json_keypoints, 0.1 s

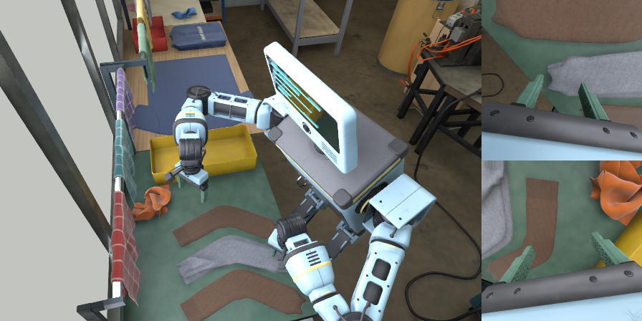R 466 -250 138, 9 3 -100, 34 -94 0, 98. L 315 101 44, 0 0 -100, 40 -92 0, 62. Base. Camera 714 411 1086, -38 -55 -75, -83 55 2
{"right": {"points": [454.9, -253.7, 257.0, 445.7, -194.6, 137.5, 485.9, -305.2, 137.6]}, "left": {"points": [314.6, 100.6, 164.2, 331.0, 63.8, 44.1, 298.1, 138.4, 44.4]}, "base": [0.0, 0.0, 0.000]}

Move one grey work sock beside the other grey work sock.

{"right": {"points": [431.9, -278.3, 262.1, 419.5, -220.5, 142.2, 464.5, -329.2, 143.0]}, "left": {"points": [313.9, 101.2, 156.2, 334.6, 66.6, 36.1, 292.9, 136.7, 36.4]}, "base": [-0.1, 0.2, 0.000]}
